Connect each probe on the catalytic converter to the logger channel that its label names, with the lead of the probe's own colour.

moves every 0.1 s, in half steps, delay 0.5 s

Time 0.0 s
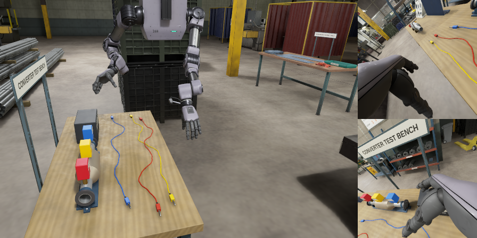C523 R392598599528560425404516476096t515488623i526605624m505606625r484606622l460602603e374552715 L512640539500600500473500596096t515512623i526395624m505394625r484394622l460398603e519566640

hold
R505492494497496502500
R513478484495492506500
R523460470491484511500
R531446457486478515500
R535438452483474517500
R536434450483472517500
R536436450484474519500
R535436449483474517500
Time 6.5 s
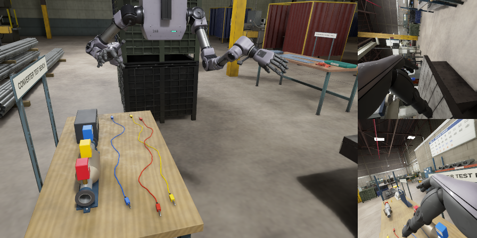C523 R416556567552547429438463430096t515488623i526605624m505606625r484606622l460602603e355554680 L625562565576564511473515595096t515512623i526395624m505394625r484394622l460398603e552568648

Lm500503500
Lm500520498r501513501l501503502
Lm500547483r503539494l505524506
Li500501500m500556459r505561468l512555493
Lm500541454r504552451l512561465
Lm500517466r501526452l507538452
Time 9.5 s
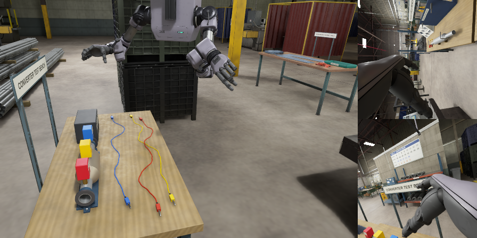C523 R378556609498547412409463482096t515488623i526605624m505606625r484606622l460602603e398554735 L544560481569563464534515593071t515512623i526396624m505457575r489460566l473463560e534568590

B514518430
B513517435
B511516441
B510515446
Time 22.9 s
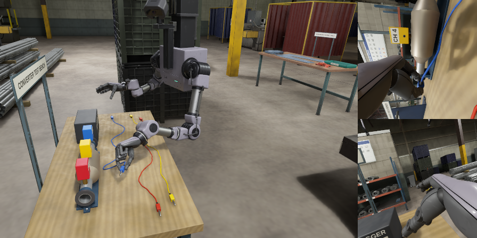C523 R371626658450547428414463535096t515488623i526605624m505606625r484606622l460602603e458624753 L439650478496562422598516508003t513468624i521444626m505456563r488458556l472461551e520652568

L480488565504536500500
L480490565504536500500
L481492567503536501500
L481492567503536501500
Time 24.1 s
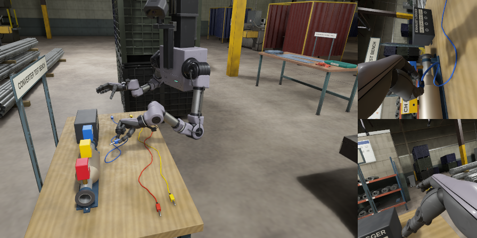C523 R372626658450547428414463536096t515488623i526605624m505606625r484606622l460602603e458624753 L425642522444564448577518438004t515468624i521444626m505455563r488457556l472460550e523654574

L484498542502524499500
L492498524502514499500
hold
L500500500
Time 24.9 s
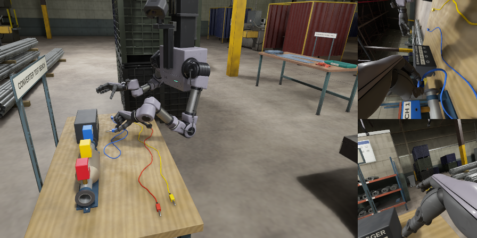C523 R371626658450547428414463536096t515488623i526605624m505606625r484606622l460602603e458624753 L417640548427565479543520412004t515468624i521444626m505455563r488457556l472460550e513653578

L480498463501504502500
L474498454500504504500
L471498451500504504500
L470500454
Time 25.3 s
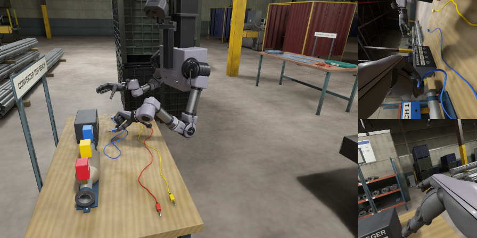C523 R371626659450547428414463535096t515488623i526605624m505606625r484606622l460602603e458624753 L417640547427565480543520412004t515468624i521444626m505455563r488457556l472460550e513653578

L471500468
L475500484
L485500495
hold
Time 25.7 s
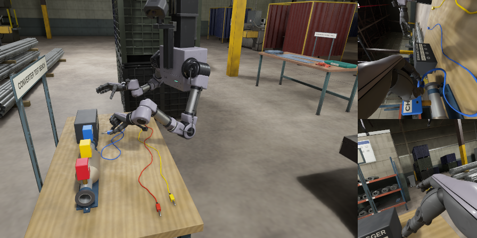C523 R372626658450547428414463535096t515488623i526605624m505606625r484606622l460602603e458624753 L411640538425564482539521410004t515468624i521444626m505455563r488457556l472460550e511649566

hold
hold
L498500501
L496500500
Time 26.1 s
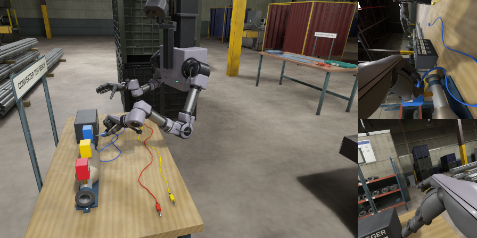C523 R371626659450547428414463536096t515488623i526605624m505606625r484606622l460602603e458624753 L406640533425563482539521410004t515468624i521444626m505455563r488457556l472460550e506647563

L491500499
L490500497
L490500495
L488500496
L489500498
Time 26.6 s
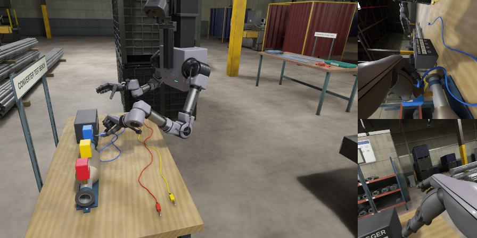C523 R372626658450547428414463536096t515488623i526605624m505606625r484606622l460602603e458624753 L405640533425563482539521410004t515468624i521444626m505455563r488457556l472460550e506647563

L489500498499500498500
L490500497
L490500497
L489500498
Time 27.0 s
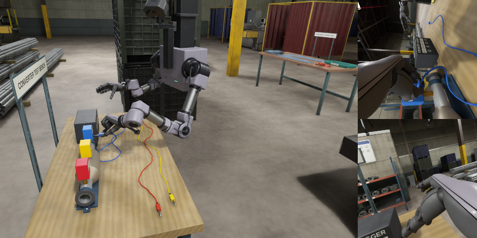C523 R372626658450547428414463535096t515488623i526605624m505606625r484606622l460602603e458624753 L403640532425563482539521410004t515468624i521444626m505455563r488457556l472460550e503646563

L490500497
hold
hold
L489498498t504478492i498523488
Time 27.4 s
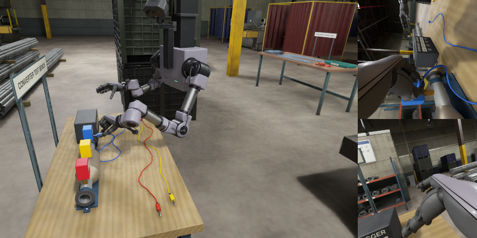C523 R372626658450547428414463535096t515488623i526605624m505606625r484606622l460602603e458624753 L401640532425564482539520410004t515468624i521444626m505455563r488457556l472460550e500645563

L481498494t506468486i498532481l500500501
L483498496t506467485i498533480
L489498498
hold
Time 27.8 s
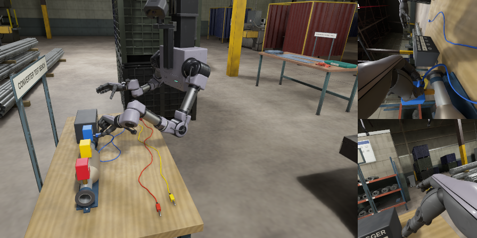C523 R372626658450547428414463536096t515488623i526605624m505606625r484606622l460602603e458624753 L400640532425564482539520410004t515468624i521444626m505455563r488457556l472460550e499645563

hold
L492500497
L488502496
hold
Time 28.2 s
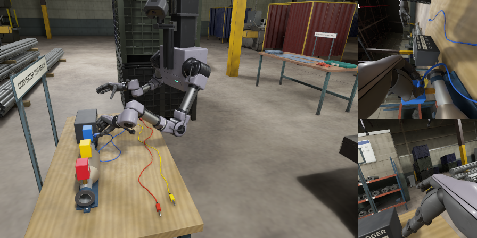C523 R372626658450547428414463535096t515488623i526605624m505606625r484606622l460602603e458624753 L398640531425564482539520410003t514468624i521444625m505455563r488457556l472460551e497644563

hold
L495500498
hold
hold
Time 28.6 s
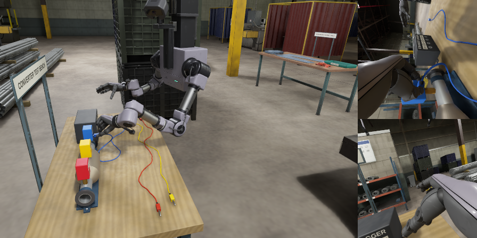C523 R372626659450547428414463535096t515488623i526605624m505606625r484606622l460602603e458624753 L398640531425564482539520410003t514467624i521444625m505455563r488457556l472460551e497644563

L490500497
L488500496
hold
L488500496
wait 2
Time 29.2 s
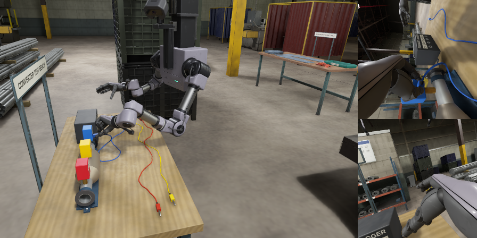C523 R372626659450547428414463535096t515488623i526605624m505606625r484606622l460602603e458624753 L397640531425564482539520410003t514467624i521444625m505455563r488457556l472460551e496643563

L494498496
L499498498
L499498498
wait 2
L501502497
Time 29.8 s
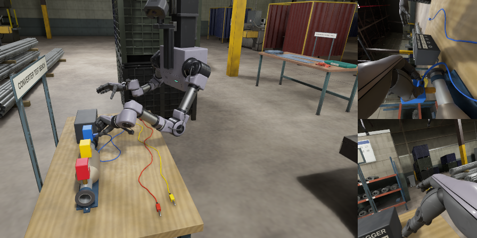C523 R372626659450547428414463535096t515488623i526605624m505606625r484606622l460602603e458624753 L397640531426564482539520410003t514467624i521444625m505455563r488457556l472460551e496643563

L504504499
hold
hold
Lt507475490i498526486
L502502499t502491498i499509497
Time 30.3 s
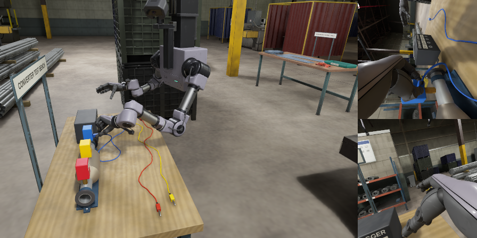C523 R372626659450547428414463535096t515488623i526605624m505606625r484606622l460602603e458624753 L397640531425564482539521410003t514467624i521444625m505455563r488457556l472460551e497644563

L499502498t500501500i500499500
hold
L500502500t500501500
L502500499t500501500i500501500
Lt500503500i500499500
Lt501507500i501493499m500501503r500501503l500501502
Lt501509500i501489498m500502507r500501505l500501504
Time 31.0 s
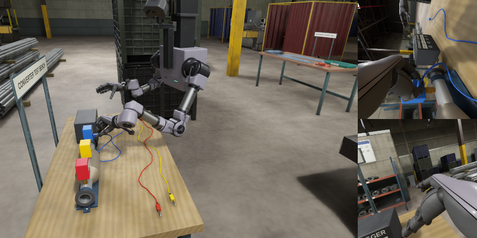C523 R372626658450547428414463535096t515488623i526605624m505606625r484606622l460602603e458624753 L397640530425564482539521410005t513468624i521441626m505455563r488457556l472460551e497644563

Lt502506500i501490499m500502507r500501505l500501504
Lt501502500i500495500m500501507r500501505l500501504
L503492503i500500501m500500505r500501504l500501504
L512474504r500502504l500501503
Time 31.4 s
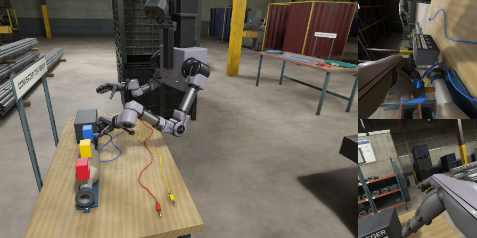C523 R371626658450547428414463536096t515488623i526605624m505606625r484606622l460602603e458624753 L397640530425564482539520410009t513471624i522439626m505455563r488457557l472460552e497644563

L525460499500496500500r500501503l500501502
L541456484498488501500l500501501
L557466464498478501500
L563484446500470500500
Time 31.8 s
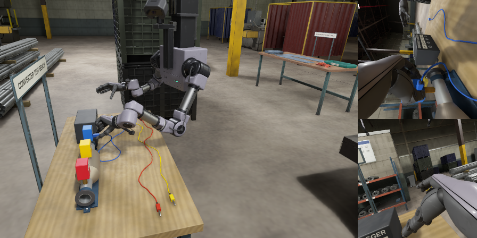C523 R371626658450547428414463535096t515488623i526605624m505606625r484606622l460602603e458624753 L397640530425564482539520410019t515477624i523430625m505457571r488459562l473461556e497644563

L564502433500466500500
L563510429498464501500
L565512428497464499500m500500501
L565514428497464499500
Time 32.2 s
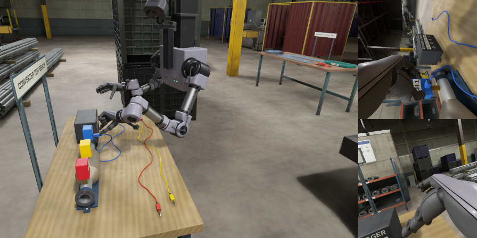C523 R371626658450547428414463535096t515488623i526605624m505606625r484606622l460602603e458624753 L406631527427563475547520414018t515476624i522431626m505457574r489460566l473462559e505645559

L563514429497462499500
L561516430498462501500
L561518430498464501500
L563520429497464499500
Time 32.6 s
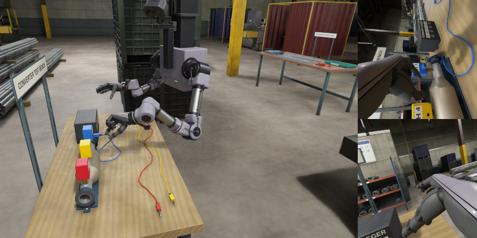C523 R372626658450547428414463535096t515488623i526605624m505606625r484606622l460602603e458624753 L420632511436564456568519429018t515476624i522431626m505457574r489460566l473463559e523645552

L563522429497464499500
L559524431497464499500
L562526427497462499500
L560526428497462499500
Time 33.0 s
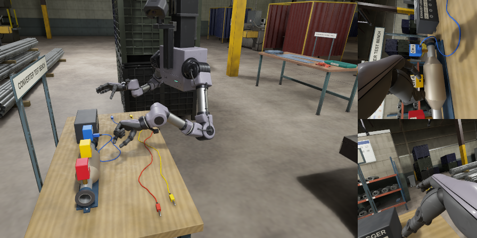C523 R371626658450547428414463535096t515488623i526605624m505606625r484606622l460602603e458624753 L434636495451563440585518450018t515476624i522431626m505457575r489460566l473463559e540642548

L562530425497462499500
L562532425497462499500
L562530427497462499500
L560532426497462499500
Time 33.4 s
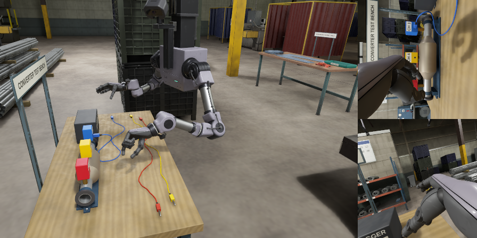C523 R372626658450547428414463535096t515488623i526605624m505606625r484606622l460602603e458624753 L447640481467563430594517471018t515476624i522431626m505457575r489460566l473463559e549639547

L561534423497462499500
L560532426497464499500
L555530432497466499500
L544526447497472499500
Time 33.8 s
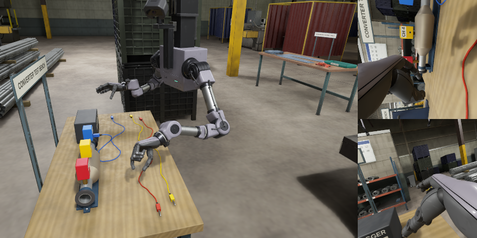C523 R372626658450547428414463535096t515488623i526605624m505606625r484606622l460602603e458624753 L463647463490562422599517500018t515476624i522431626m505457575r489460566l473463559e555636546

L528518466497480499500
L513510484
L503504497
hold
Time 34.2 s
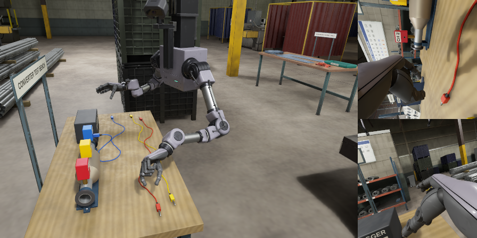C523 R372626658450547428414463535096t515488623i526605624m505606625r484606622l460602603e458624753 L477654447511561422595516526018t515476624i522431626m505457575r489460566l473463559e553636544

hold
L502528495
L505558490502500499500
L503572492
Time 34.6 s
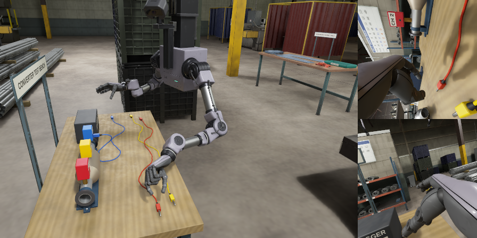C523 R371626658450547428414463535096t515488623i526605624m505606625r484606622l460602603e458624753 L481656442518560422593516534018t515476624i522431626m505457575r489460566l473463559e551636544

L500568496
L499540498
hold
hold
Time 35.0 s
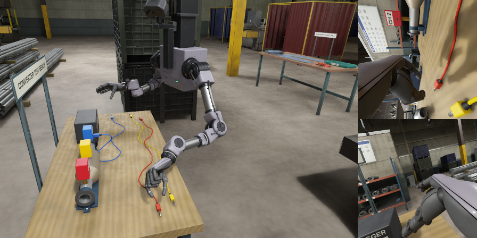C523 R372626658450547428414463536096t515488623i526605624m505606625r484606622l460602603e458624753 L481660442518560422593516534018t515476624i522431626m505457575r489460566l473463559e551637545

L500500500
Li500502500
Lt500496501i499505500
Li499505500
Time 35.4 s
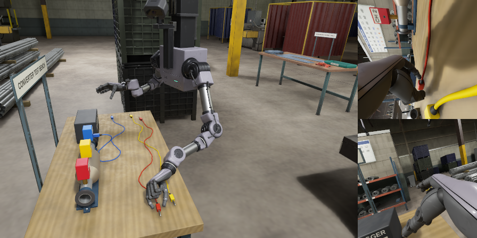C523 R371626659450547428414463536096t515488623i526605624m505606625r484606622l460602603e458624753 L481671441518561423593516534018t515476624i522431626m505457575r489460566l473463559e546640548

Lt500496500i499506500
Lt500494500i499506500
Lt500494500i499506500
Li499506500
Lt500495500i499506500
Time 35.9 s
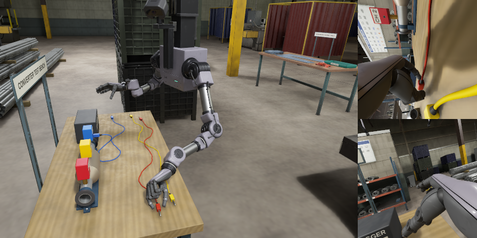C523 R371626658450547428414463535096t515488623i526605624m505606625r484606622l460602603e458624753 L481671441518561423593516534015t515475624i522434626m505457575r489460566l473463559e546640548

Lt501493498i499507497m500500499r500500499
Lt502486495i499513494m500500497r500500497l500500498
L502500499t503480493i499519491
L500492500t503481493i499518492m500500497r500500497l500500497
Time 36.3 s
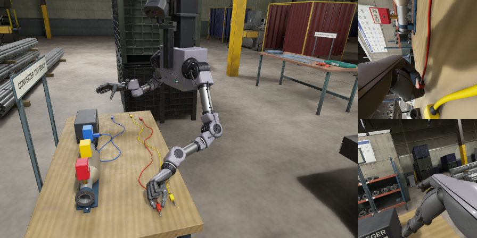C523 R371626658450547428414463535096t515488623i526605624m505606625r484606622l460602603e458624753 L481671441518561423593516534006t515469625i522441626m505457575r489460566l473463559e546640548

L500482500i499519492m500500497r500500497
L500470500m500500497l500500498
L502462499t505482494m500500497r500500497l500500498
L500458500
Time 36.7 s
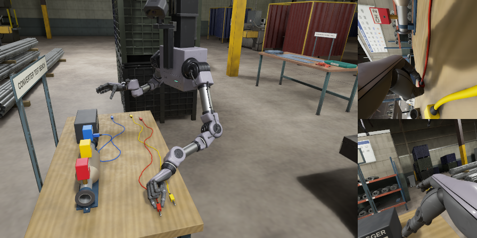C523 R371626658450547428414463535096t515488623i526605624m505606625r484606622l460602603e458624753 L481671441518561423593516534003t514467624i521443626m505457573r489460564l473463558e546640548

L500460500m500500497r500499497l500499498
L500476500
Lm500500497r500499498l500499498
L500500500
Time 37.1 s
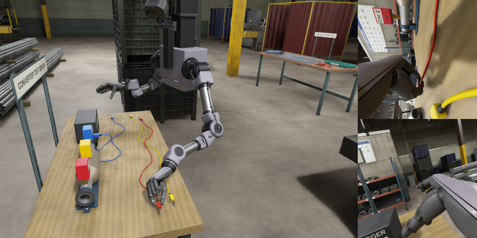C523 R371626658450547428414463535096t515488623i526605624m505606625r484606622l460602603e458624753 L481667441518561423593516534002t513466624i521443626m505457569r489460561l473463556e548639546

Lt506482494m500499498r500499498l500499498
L497498499
L493492503497506499500
L486486508496514495500
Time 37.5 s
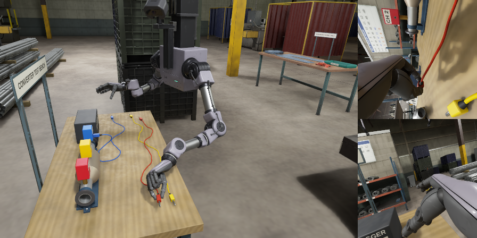C523 R372626658450547428414463535096t515488623i526605624m505606625r484606622l460602603e458624753 L482660441518561423593516534002t513466624i521443626m505457566r488459558l473462553e550637545

L476480511495522491500
L469474514494530489500
L467472515494532489500
L469474514494532489500
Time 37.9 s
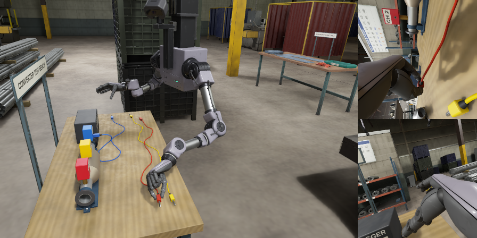C523 R372626658450547428414463535096t515488623i526605624m505606625r484606622l460602603e458624753 L481660441518561423593516534003t513467624i521443626m505456564r488458556l472461552e550637544

L469476514494532489500
L467476515493532488500
L467478515493532488500
L467480515496534489500
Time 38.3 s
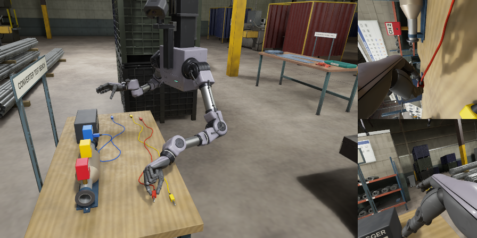C523 R371626658450547428414463535096t515488623i526605624m505606625r484606622l460602603e458624753 L475655443507556418598510516003t513467624i521443626m505456564r488458556l472461551e552635543

L467482515496534489500
L469482514493534488500
L469484514494532489500
L467484515494532489500
